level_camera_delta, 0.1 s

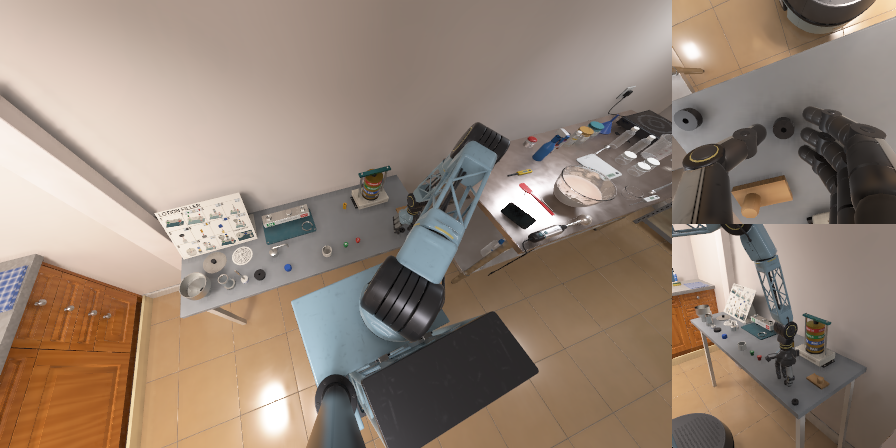R 407 1161 687, 0 100 0, -100 0 6, 46, tips 0 -36 176, 30 33 178, 0 33 178, -30 33 178. Camera 1201, 0 85 52, 100 0 0

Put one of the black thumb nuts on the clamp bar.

R500514501500500499480t500512500i500489500m500489500r500489500
